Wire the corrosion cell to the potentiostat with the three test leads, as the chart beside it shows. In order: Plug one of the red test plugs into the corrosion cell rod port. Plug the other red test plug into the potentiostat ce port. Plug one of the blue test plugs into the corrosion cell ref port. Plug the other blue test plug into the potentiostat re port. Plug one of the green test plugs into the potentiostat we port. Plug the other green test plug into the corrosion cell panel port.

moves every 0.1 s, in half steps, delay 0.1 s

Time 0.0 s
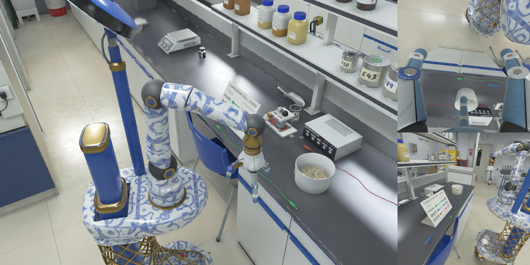C538 R535726469500600500492500600142t500418647i571541647m429541647e460644491

hold
B503500500
B509499500
B518498500
B527496499
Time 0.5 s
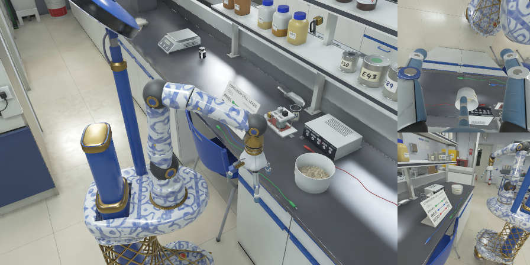C538 R537726469500600500492500600142t500418647i571541647m429541647e461644491

B534495499
B539495500
B543495500
B543495499
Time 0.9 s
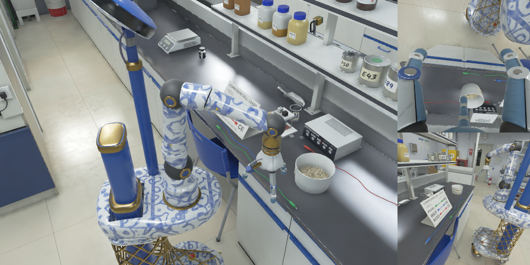C538 R552726468500600500492500600142t500418647i571541647m429541647e475644491

B541495499
B537496499
B531496500
B523497500
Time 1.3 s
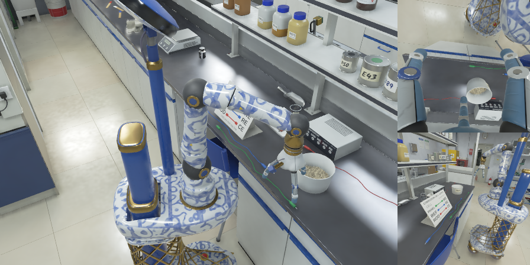C538 R569726467500600500492500600142t500418647i571541647m429541647e492644490

B514498500
hold
hold
hold
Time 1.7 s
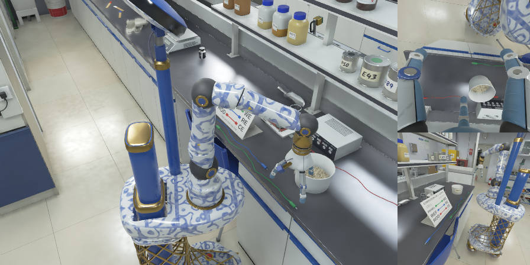C538 R574726467500600500492500600142t500418647i571541647m429541647e499644490

hold
hold
hold
hold
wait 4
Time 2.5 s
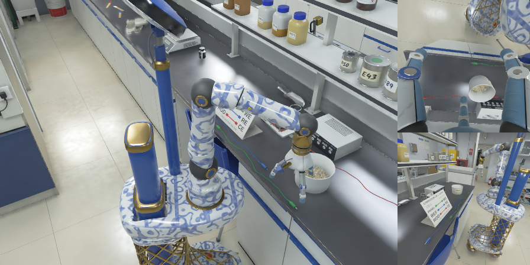C538 R574726467500600500492500600142t500418647i571541647m429541647e499644490

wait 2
R497492512500502500500t500502500i499499500m501499500
R492486527500504500500t500507500i494497500m506497500
R486480544500506500500t500512500i490494500m510494500
R485476559501508498500t500511500i490495500m510495500
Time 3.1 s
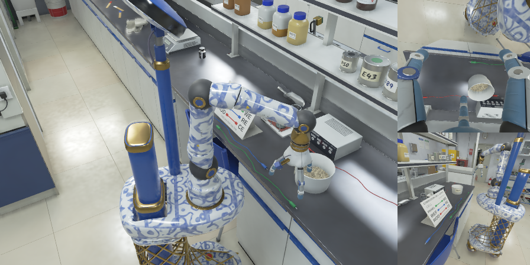C538 R573724470500600500494500600139t500423647i567539647m433539647e497644488

R496476575503512499500t500509500i491495500m509495500
R507480589503514499500t500506500i491495500m509495500
R521486598503516499500t500505500i491494500m509494500
R528490597503518499500t500505500i491495500m509495500
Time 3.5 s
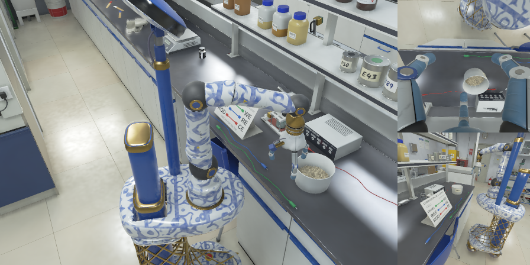C538 R573720487501600500503500600113t500434647i555532647m445532647e492645486

R531496594503520499500t500506500i491495500m509495500
R534498593503520499500t500507500i491495500m509495500
R536498594504522497500t500508500i490494500m510494500
R536500592504522497500t500508500i490494498m510494498
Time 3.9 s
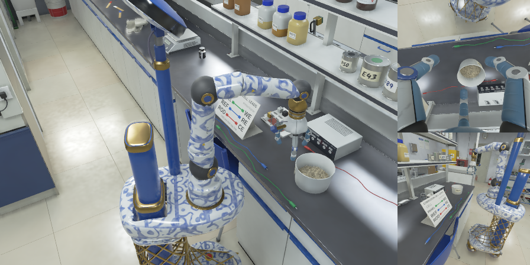C538 R580718507502600501518499598092t500442647i545526647m455526647e499644493

R537502590504524497500t500508499i490494493m510494493
R540504589505524498500t500508500i490494489m510494489
R541508587504524497500t500508500i490494488m510494488
R541514587504524497500t500511494i490494491m510494491
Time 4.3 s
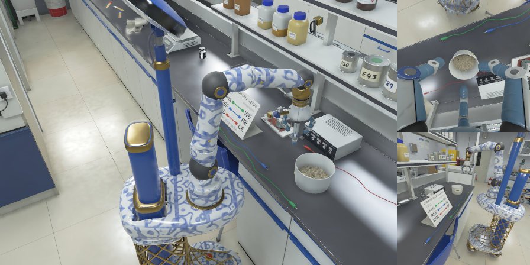C538 R589719526503600502535497594065t500451647i532518639m468518639e508646502

R541520587504524497500t500512490i490495496m510495496
R543526584505526498500t500512487i492496498m508496498
R542532579505526498500t500512491
R541538577504524495500t500509495i498498500m502498500e538530560
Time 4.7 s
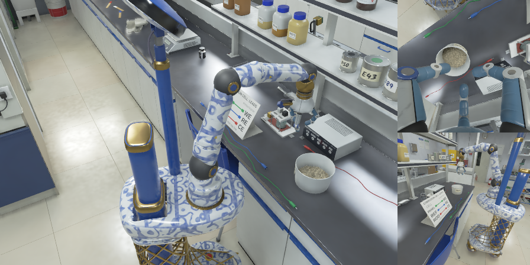C538 R598723544504600503552495585039t500466636i521513633m479513633e518650513

R542546575504524495500t500507498
R542554570504524497500t500505499
R543560564504524497500t500497502i499499500m501499500
R543566560504522497500t500501499i493496496m507496496
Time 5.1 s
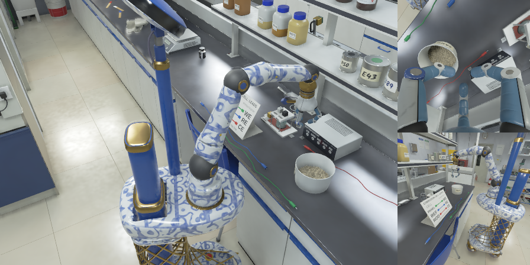C538 R607734560506600503566494575031t500475632i520511633m480511633e527657525

R539572554506522496500t500503500i499500500m501500500
R539578549506522496500i501501500m499501500
R539578545504520497500
R537580544504520497500
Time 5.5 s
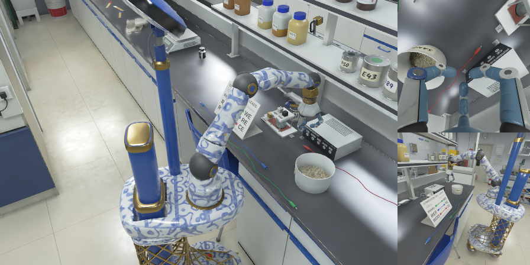C538 R615749571508600504577491563027t500477633i518511632m482511632e536667535

R538582542504518497500
R538582542504516497500
R534576536504514497500
R529568529504510497500
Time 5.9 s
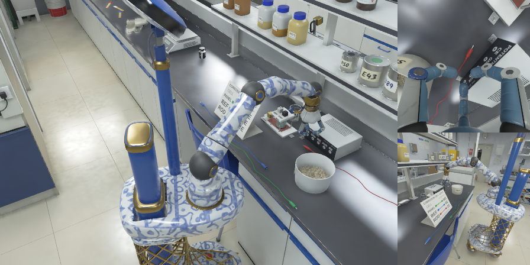C538 R623766581509599504585490552029t500478633i520511632m480511632e545681543

R523554522504506497500
R517544515503504499500
R511532510
R508522506501502498500
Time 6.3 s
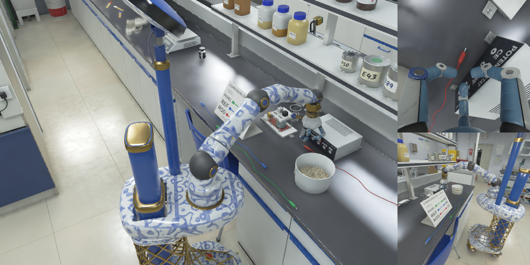C538 R627777585510599505587489548029t500478633i520511632m480511632e551692546

R504510502
hold
hold
R500500500
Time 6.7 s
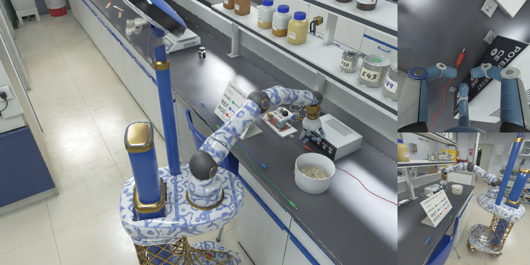C538 R628779586511599506587488547029t500478633i520511632m480511632e551694547

hold
R500508500
R499522502
R498540504
R497554505
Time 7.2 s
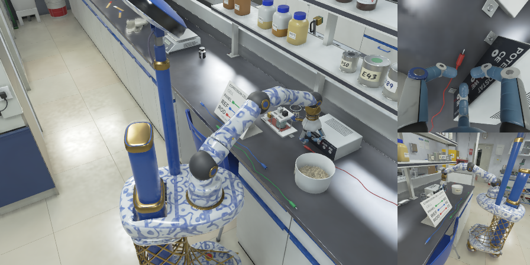C538 R628781586511599506587488547029t500478633i520511632m480511632e552695547

R497556505500498500500
R498548504e501526512
R499534502
R500522500
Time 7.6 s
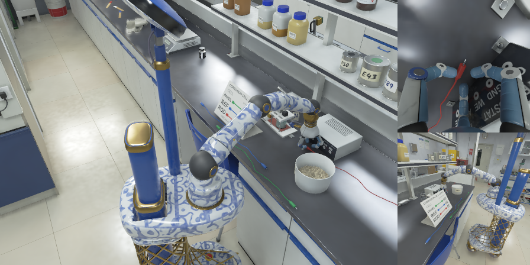C538 R627793587510599505587488548029t500478633i520511632m480511632e553701549

R498512499
R498506499
R500504500t500498501
Rt500501501i498499500m502499500
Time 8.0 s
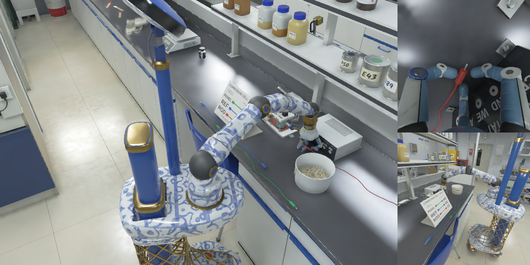C538 R627795587511599506587488548028t500479631i520511632m480511632e553702550

Rt500503501i496498500m504498500
hold
Rt500503501i496498500m504498500
Rt500502501i496498500m504498500
Ri496498500m500499500
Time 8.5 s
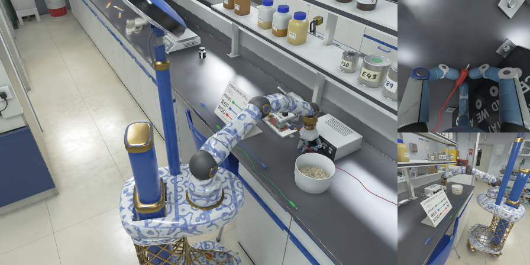C538 R627795587510599505587488548021t500482631i516509632m484510632e553703550

Rt500497501i496497500m499500500
Rt500499501i499499499m502498499
Rt500502499i496497497m507496496
Rt500506498i493495494m511494493
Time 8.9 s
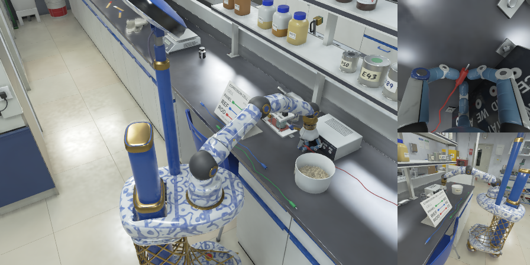C538 R627795587511599506587488548018t500482631i513508633m484509633e553703550

Rt500507497i492495494m511494493
Rt500507497m509493494
Rt500508497i495495497m505493497
Rt500507497m502493498
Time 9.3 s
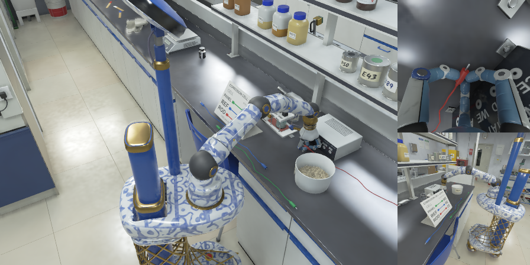C538 R627796587511599506587488548010t500484631i508507630m492508629e553703550

Ri497494497
hold
hold
R491502500t500507496i498493496m501492497
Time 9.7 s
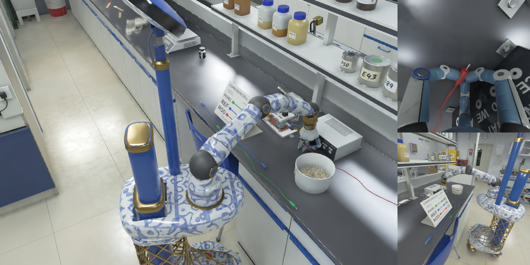C538 R627796587511599505587488548009t500484631i508507630m492508630e553703550

R481502502
R464500505500496500500
R451500506500494500500
R445500505500494500500i499492497
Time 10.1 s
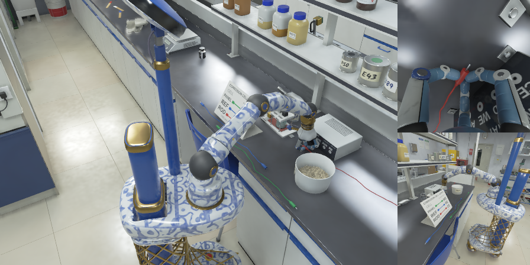C538 R623796587511599506587488549009t500484631i508507630m492507630e551699551

R446500506500494500500t500507497i495495495m505495495
R458500505
R474500503
R488500503
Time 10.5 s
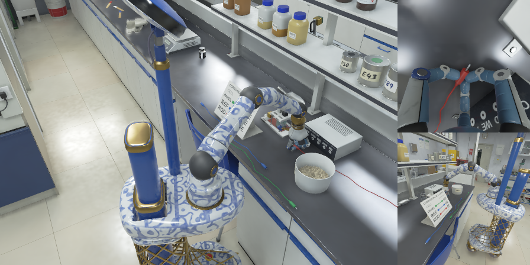C538 R613796589511599506584487552009t500484631i507507630m492508630e545691552

hold
hold
hold
Rt500505497i497495496m503495496
Rt500500499i503498499m497498499
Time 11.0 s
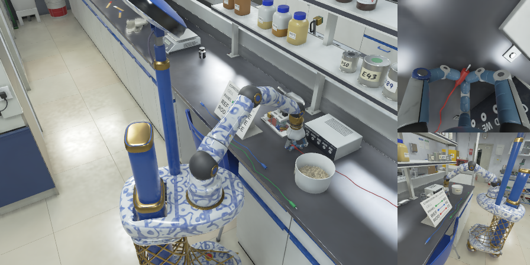C538 R611796589510599506584488552009t500484631i507508630m492508630e544691552

Rt500495501i510502502m491502502
Rt500493502i512504503m488504503
Rt500493502i512504503m488504503
R498500499t500494502m492503502
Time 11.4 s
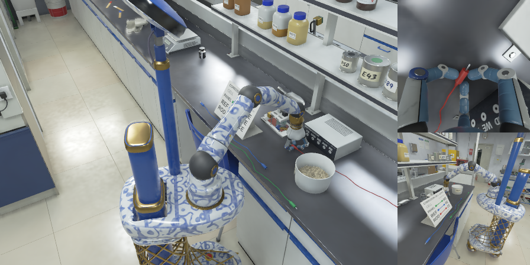C538 R611795589510599506584488552022t500480631i516510632m484510632e544691552

Ri503501501m497501501
Rt500496503
R500498500i499500500m501500500
R500494500
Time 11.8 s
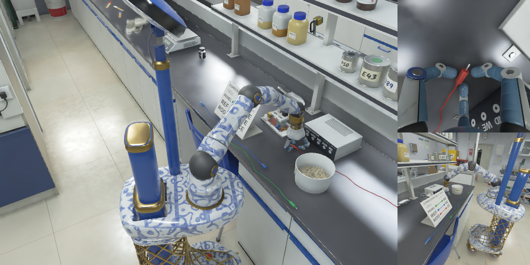C538 R611795589510599506584488552031t500477632i521512633m479512633e544691552

R500482500
R500468500
R501456498t500502499
R501454498
